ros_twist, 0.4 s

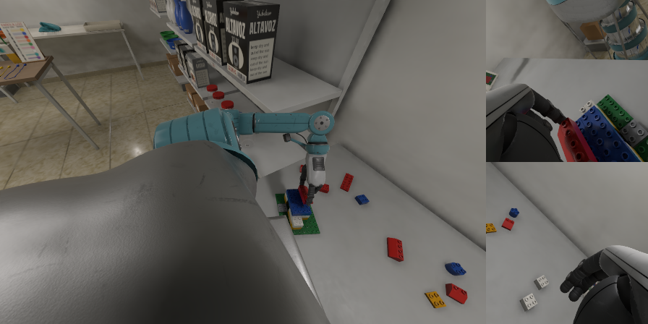R 469 -300 237, 0 0 -100, 96 29 0, 51, tips 15 14 124, 21 80 125, 4 79 125. L 358 318 108, -1 1 -100, 16 99 0, 34, tips 16 -20 124, 15 -94 127, 6 -45 63. Base. Head 78 49. Camera 91 76 584, 14 65 -75, 98 -21 0

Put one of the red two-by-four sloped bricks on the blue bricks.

right_twist: {linear: {x: 0.000, y: 0.000, z: 0.000}, angular: {x: 0.00, y: 0.00, z: 0.00}}
right_gripper: {position: 0.051}
right_thumb: {thumb_x: 0.000, thumb_y: 0.000, thumb_z: 0.000}
right_index: {index_x: 0.000, index_y: 0.000, index_z: 0.000}
right_middle: {middle_x: 0.000, middle_y: 0.000, middle_z: 0.000}
left_twist: {linear: {x: -0.003, y: -0.003, z: -0.015}, angular: {x: 0.00, y: -0.01, z: -0.01}}
left_gripper: {position: 0.018}
left_thumb: {thumb_x: 0.000, thumb_y: 0.000, thumb_z: 0.000}
left_index: {index_x: 0.000, index_y: 0.000, index_z: 0.000}
left_middle: {middle_x: 0.000, middle_y: 0.000, middle_z: 0.000}
cmd_vel: {linear: {x: 0.000, y: 0.000}, angular: {z: 0.000}}
head: {pan: 0.00, tilt: 0.00}
